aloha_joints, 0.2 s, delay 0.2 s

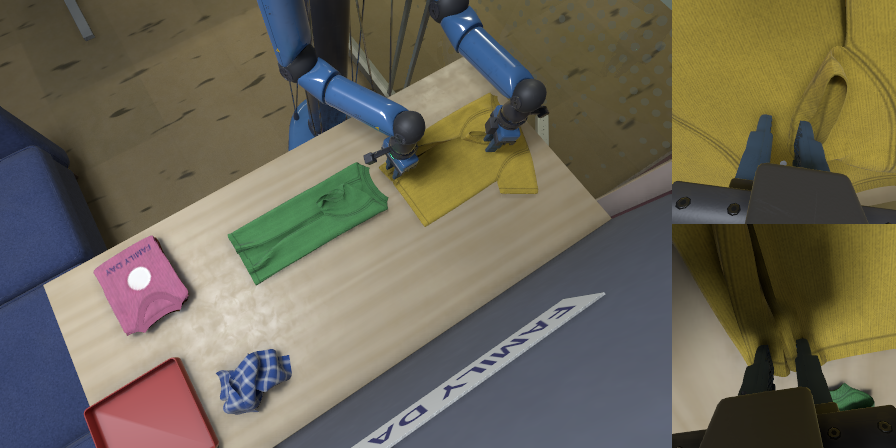R joints -23 0 98 0 -98 -67, 408 -76 23, 0 0 -100, 100 1 0, 24. L joints -1 7 90 0 -97 -119, 482 211 23, 0 0 -100, -87 49 0, 24. Torso joints 736. Base. Camera 714 -448 993, -25 15 -96, 51 86 0
[-0.012, 0.124, 1.564, -0.002, -1.686, -2.069, 0.26, -0.402, -0.001, 1.713, 0.003, -1.711, -1.176, 0.26, 0.736, 0.000, 0.000, 0.000]

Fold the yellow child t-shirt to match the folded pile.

[-0.009, 0.177, 1.557, -0.002, -1.733, -2.080, 0.25, -0.384, 0.051, 1.715, 0.002, -1.765, -1.195, 0.25, 0.736, 0.000, 0.000, 0.000]
